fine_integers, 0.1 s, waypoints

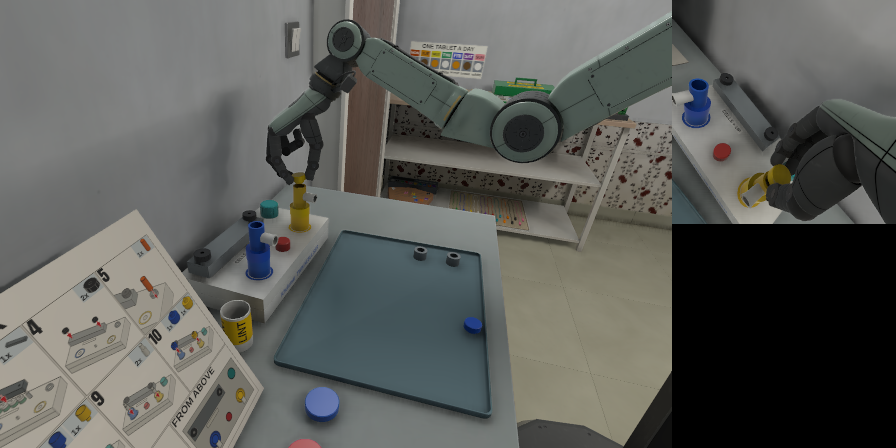R 749 -177 980, -13 5 -99, 98 16 -12, 21, tips 19 35 149, 32 74 150, 8 75 150, -14 52 67. Base. Camera 581 572 1291, 10 -87 -49, -99 -13 4
74862,-17690,98026,-19500,-22957,735,2057,1937,3482,14851,3159,7416,15039,831,7483,14975,-1421,5181,6718,0,0,0

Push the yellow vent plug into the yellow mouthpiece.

74791,-17711,97742,-19581,-22898,635,620,2043,4648,14563,3032,6739,14852,809,6994,14798,-1425,5189,6720,-14,0,4
